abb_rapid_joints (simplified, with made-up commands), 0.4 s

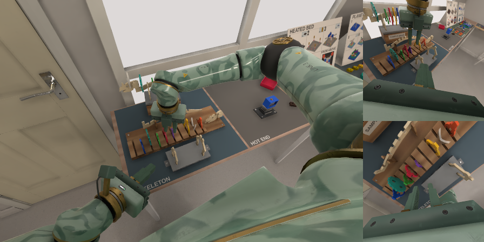R joints 80 37 -101 100 -129 88 -103, 436 -170 134, 0 0 -100, -61 -79 0, 24. L joints 50 37 -98 133 6 -53 74, 299 -43 190, 44 -77 -46, -87 -49 0, 0. Torso joints 452. Base. Head -28 52. Camera 99 -36 642, 54 -29 -79, -48 -88 0
T_ROB_R: MoveAbsJ [79.9,37.4,-100.5,99.8,-129.5,88.0,-102.9], v10, fine, tool0;
T_ROB_R: g_MoveTo 23.6;
T_ROB_L: MoveAbsJ [49.9,36.8,-97.9,132.5,5.8,-52.8,73.9], v10, fine, tool0;
T_ROB_L: g_MoveTo 0.0;
Set_torso [451.9];
Set_base [0.0,0.0,0.0];
Set_head [-28.4,51.9];

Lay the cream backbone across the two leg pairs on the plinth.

T_ROB_R: MoveAbsJ [79.1,35.3,-97.6,90.5,-127.8,89.2,-95.4], v100, fine, tool0;
T_ROB_L: MoveAbsJ [49.9,36.8,-97.9,132.5,5.8,-52.7,73.9], v10, fine, tool0;
